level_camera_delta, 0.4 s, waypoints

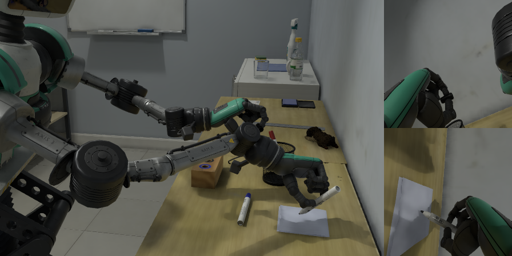R 277 453 848, 44 69 -57, 82 -6 56, 1, tips 17 35 106, 19 57 108, 6 45 62, -10 43 56, -22 41 51. L 178 336 1031, 85 53 -2, -53 85 1, 1, tips 18 -35 106, 19 -55 107, 6 -45 63, -10 -43 56, -22 -41 51. Base. Camera 1259, 0 31 95, 100 0 0

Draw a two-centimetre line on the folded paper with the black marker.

R502516504500500500499t502520488i504479483m500499501r500500500l501499501 L500500500500500500499t502480487i505520484r500500501l501499500
